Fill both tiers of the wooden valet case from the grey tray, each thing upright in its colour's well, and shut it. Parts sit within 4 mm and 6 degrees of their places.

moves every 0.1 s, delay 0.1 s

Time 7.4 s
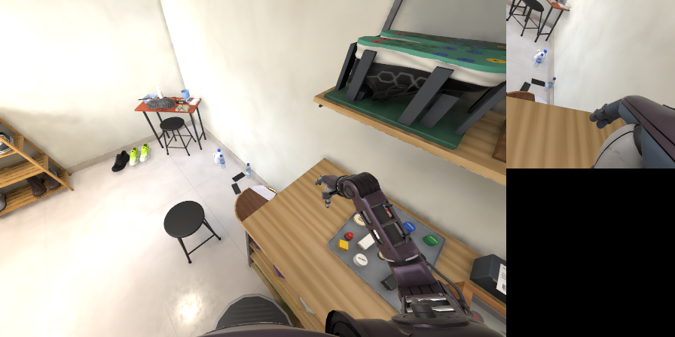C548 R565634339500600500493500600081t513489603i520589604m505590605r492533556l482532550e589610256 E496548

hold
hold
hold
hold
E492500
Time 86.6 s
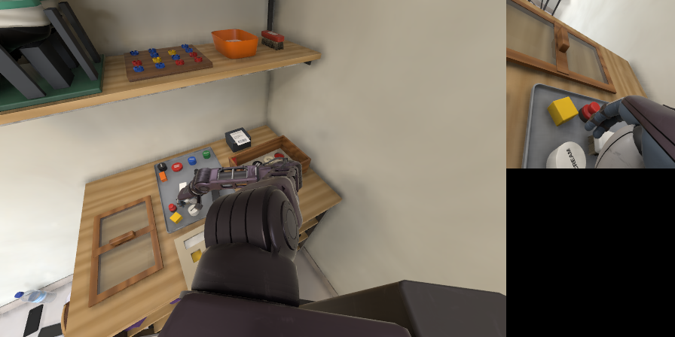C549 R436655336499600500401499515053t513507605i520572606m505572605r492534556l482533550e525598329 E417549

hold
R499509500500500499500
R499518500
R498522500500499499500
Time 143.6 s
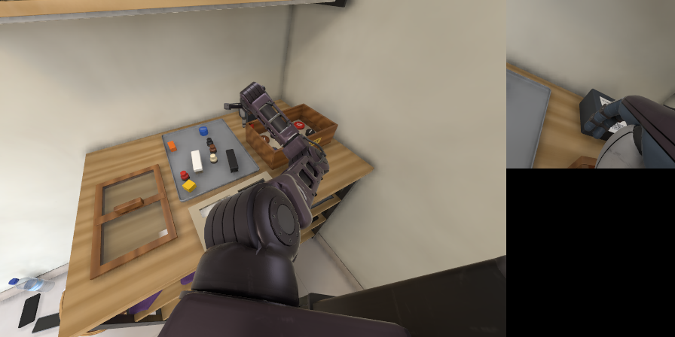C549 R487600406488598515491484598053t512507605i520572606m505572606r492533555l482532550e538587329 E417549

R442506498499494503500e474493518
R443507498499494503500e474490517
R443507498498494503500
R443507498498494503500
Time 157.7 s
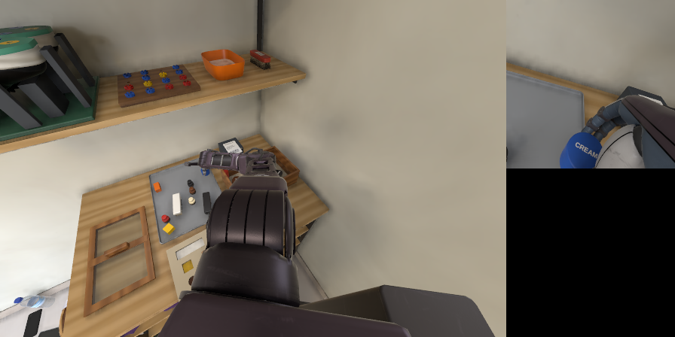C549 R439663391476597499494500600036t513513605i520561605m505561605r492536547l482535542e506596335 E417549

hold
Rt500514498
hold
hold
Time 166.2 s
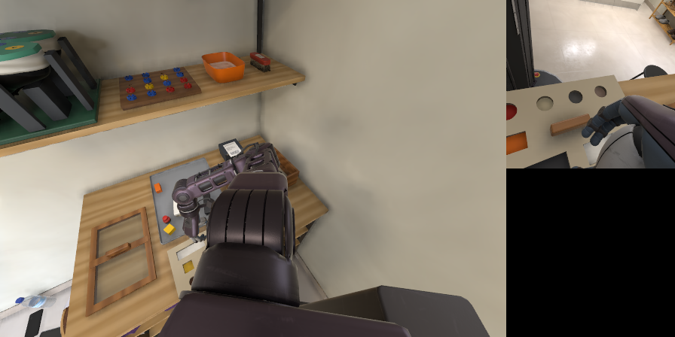C549 R455659311527593525476531408032t513517604i520562605m505561605r492534556l482533550e507591338 E417549

R505496483485462505500e488493505
R505496485486467506500e490493504
R505495487487471506500e492494503
R505495489488475505500e494494503
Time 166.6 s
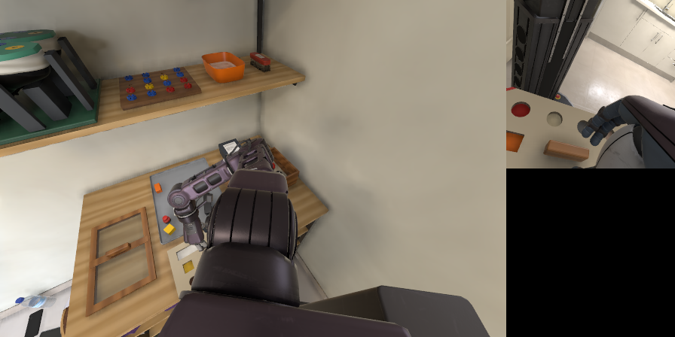C549 R457658304510598515523513403032t513517604i520562605m505561605r492534556l482533550e502588340 E417549

R504496491490480504500e494496502
R503497492491484504500e495496502
R503497493493488503500e497496502
R502498495495492502500
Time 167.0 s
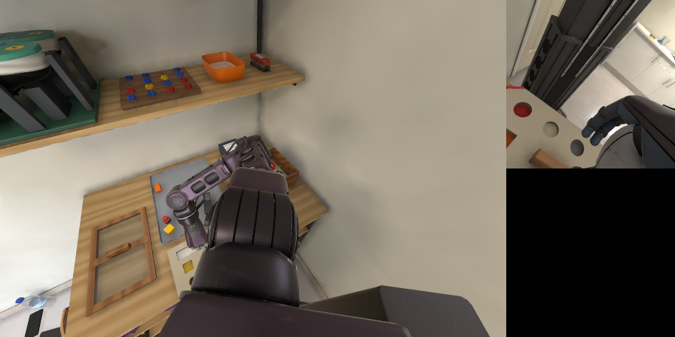C549 R458656301501600503547502412032t513517604i520562605m505561605r492534556l482533550e500586341 E417549

R501499497
R500499499499498500500
hold
R499500499500500500500
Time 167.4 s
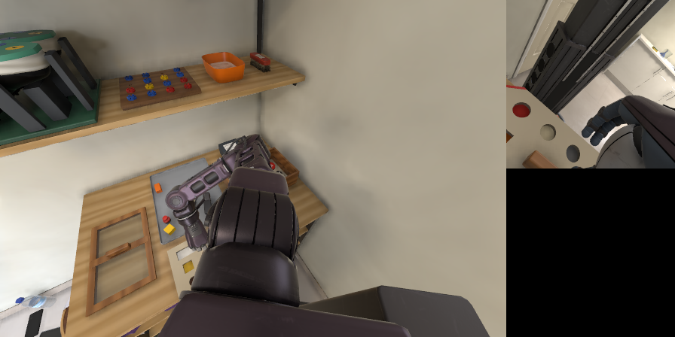C549 R459656300500600500552500415032t513517604i520562605m505561605r492534556l482533550e499586341 E417549

hold
R500501499
R501510499499500503500e501498501
R501521500497500506500
R501533500495500509500
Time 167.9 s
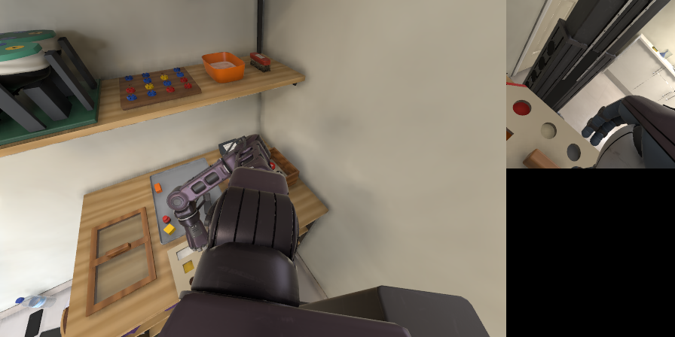C549 R459658300498600499552500415032t513517604i520562605m505561605r492534556l482533550e499586341 E417549

R501539500494501511500
R501540499494501511500
R501535500496500508500
R501529499498500505500
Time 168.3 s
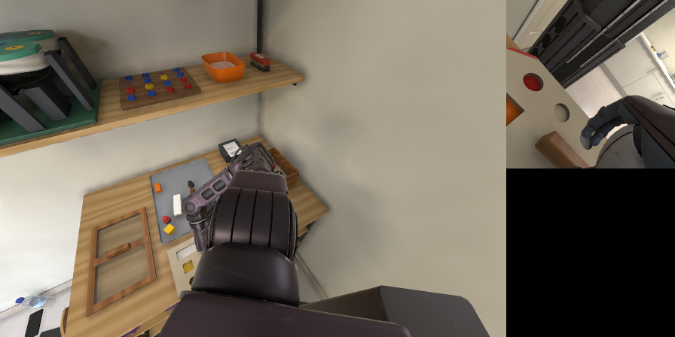C549 R458673300484598491551500414032t513517604i520562605m505561605r492534556l482533550e502591338 E417549

R500523499
R500514499
hold
hold
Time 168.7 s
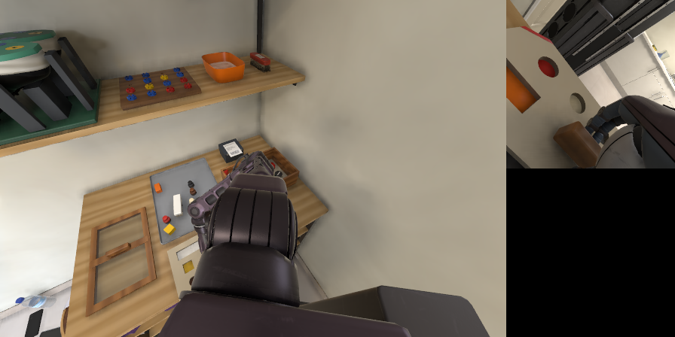C549 R458681300481598489551500414032t513517604i520562605m505561605r492534556l482533550e502597335 E417549

Rt500505500i500495500m500495500
hold
Ri500495500m500495500
Rt500504500i500495500m500495500
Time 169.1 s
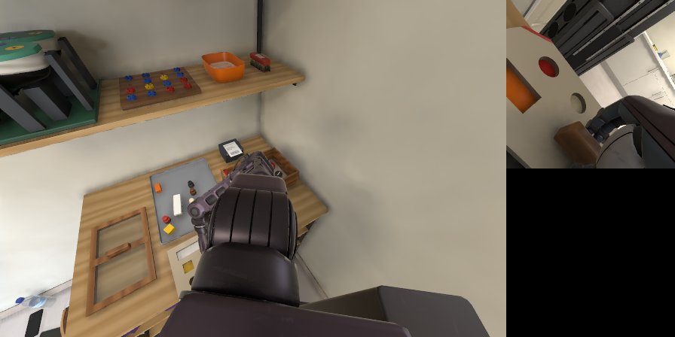C549 R458681300481598490551501414024t513521604i520557605m505557605r492534556l482533550e502597335 E417549

Ri500495500m500495500
Rt500504500i500495500m500495500
Rt500504500i500495500m500495500
Rt500504500i500499500m500500499
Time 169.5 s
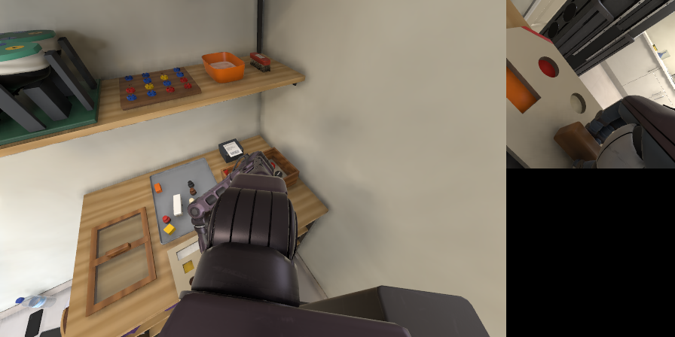C549 R458681300481598490551501414015t513525604i520552606m505552606r492534556l482533550e502597335 E417549

Rt500502499i500498499m500498499
Rt501510497i499495498m500495498r500500498l501500498
Rt501516494i498491497m500491496
Rt502518494i498490497m500491496r500500497l501500498
Rt502518494m499491496l500500498
Rr500500498l500500498
Rr500500498l500500498
Rr500500498l500500498
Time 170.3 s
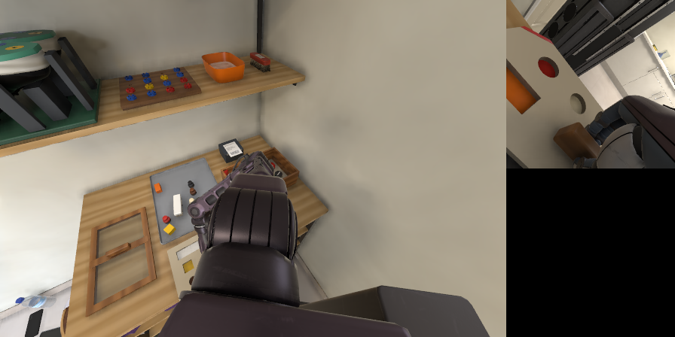C549 R458681300481598490551501414011t513527604i519550605m505550605r492534552l482533547e502597335 E417549

hold
Rr500500498l500501498
R500494499
R500482499
R499470499r500501499l500501498
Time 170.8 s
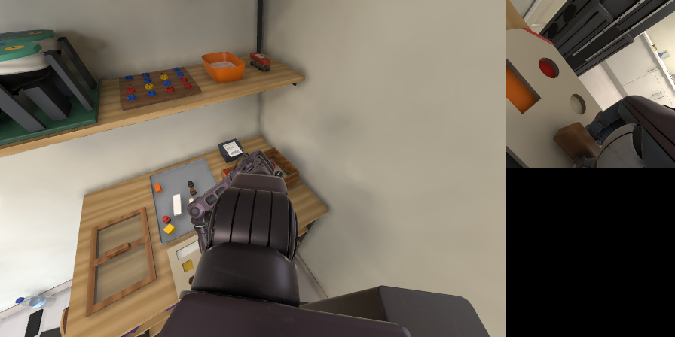C549 R459680300481598490551501414011t513527604i519550605m505550605r492534549l482534544e502597335 E417549

R499464498
R498466497500503500500
R496474496500508499500t501518493r499501499
R494483495500513499500
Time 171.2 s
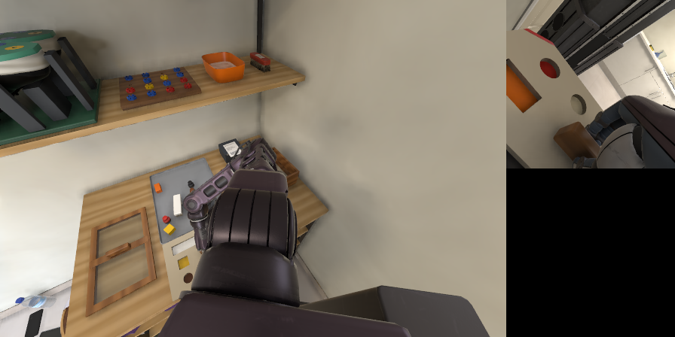C549 R458667300481598491549501413011t513527604i519550605m505550605r492535548l482535543e504588340 E417549

R494490495500517500500
R495494495500520500500
R495496495500521500500
R494496495500521500500
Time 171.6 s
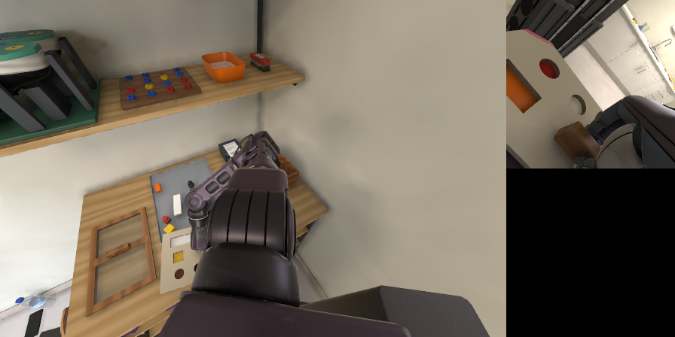C549 R456664298480598495527501404011t513527604i519550605m505550605r491535547l482535543e506584342 E417549

R493496495500521501500
R493496495500521501500
R493497494500521500500
R493497494500521500500
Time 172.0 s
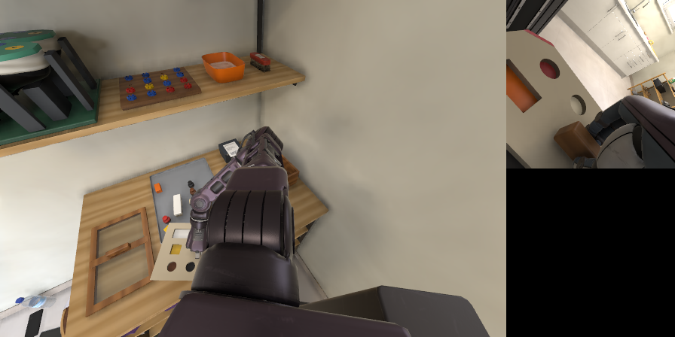C549 R453663297479598501499501400011t513527604i519551606m505550605r491535547l482535543e508581343 E417549

R493497494500521500500
R493496494500521500500
R493496494500521500500
R492496494500521500500
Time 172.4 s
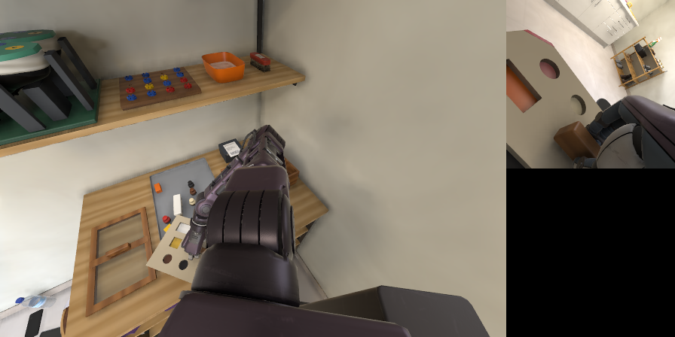C549 R450662295480598507470501405011t513527604i519551606m505550605r491535547l482535543e509580343 E417549

R493497494499521500500
R493497495500521500500
R493496497500521500500t500517494i499490496m500492497r500501499
R493495498500521500500
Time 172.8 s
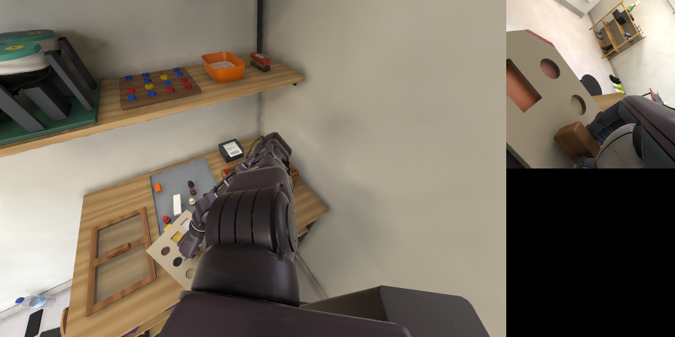C549 R448661294483598512445500416011t513527604i519551606m505550605r491535547l482535543e514584340 E417549

R493496499500521500500
R493496500501522500500
R494496501501522500500
R494495502501521500500
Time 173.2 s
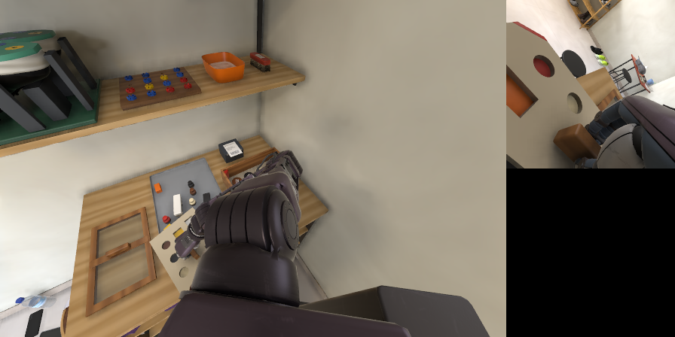C549 R445660294487598516423501436011t511527604i520550605m505551606r491536547l482535542e523594333 E417549

R494495502500521500500t502517494i498491497m500490496
R492494505500521500500
R489492511500521500500
R486488521501521500500
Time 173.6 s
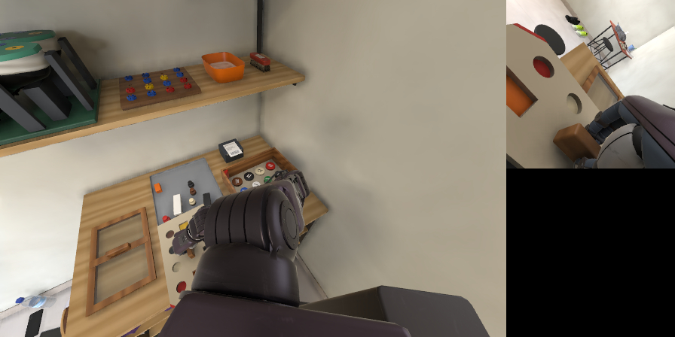C549 R443658297492598519408500460011t512527604i520550605m506551606r491536547l482535542e528604323 E417549

R486485531501520500500
R487483539501519500500
R488483542500518500500t503518494m499490495
R491484543500517500500
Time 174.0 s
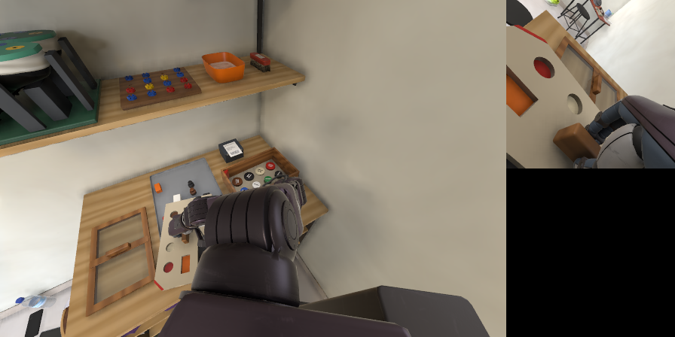C549 R438652310498598520401501486011t512527604i520550605m506551606r491536547l482535542e527607320 E417549

R494484544500518500500
R500486545501518500500
R507488543501518500500e505497500
R515491542501517500500
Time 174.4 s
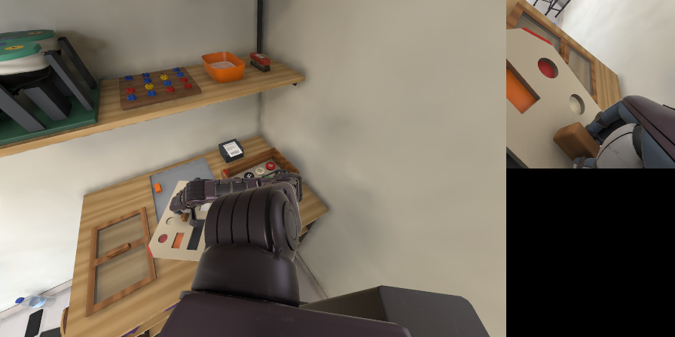C549 R437647327503598520401501510011t513527604i520550605m505550606r491536547l482535542e525605322 E417549

R522493539501516500500
R528495536501515500500
R533497533501514500500
R536500530500513500500
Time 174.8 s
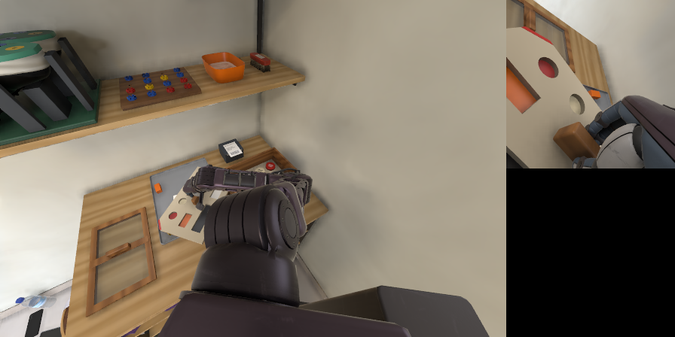C549 R446645343507598519405501531011t513527604i520550605m505550606r491536547l482535542e531603321 E417549

R537501528500513500500
R538500528501513500500
R537500528501513499500
R537501528501512499500
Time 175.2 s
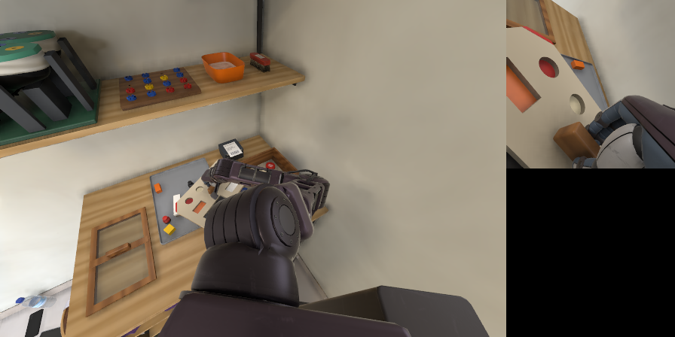C549 R461645355510598518412500547011t513527604i520550605m505550606r491536547l482535542e540600317 E417549

R537501528500512500500
R538501528500513500500
R537500528501513499500
R536501528501513499500
